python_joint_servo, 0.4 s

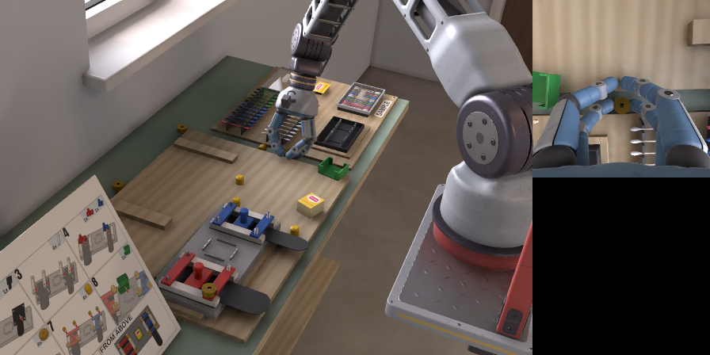R joints 42 61 87 21 49 -57, 722 -324 22, 0 37 -93, 100 -1 -1, 2, tips 18 -12 144, 18 6 143, -18 19 146, -18 -18 146. Torso joints 462. Camera 245 1003 899, 30 -77 -56, -91 -40 6
arm.servo_j([0.729, 1.066, 1.510, 0.368, 0.863, -1.003])
arm.gripper.move(0.002)
arm.move_thumb(0.018, -0.012, 0.144)
arm.move_index(0.018, 0.006, 0.143)
arm.move_middle(-0.018, 0.019, 0.146)
arm.move_ring(-0.018, -0.018, 0.146)
torso.move(0.462)

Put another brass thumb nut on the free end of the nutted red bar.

arm.gripper.move(0.000)
arm.move_thumb(0.018, -0.004, 0.141)
arm.move_index(0.018, -0.003, 0.139)
arm.move_middle(-0.018, 0.001, 0.139)
arm.move_ring(-0.018, 0.000, 0.139)
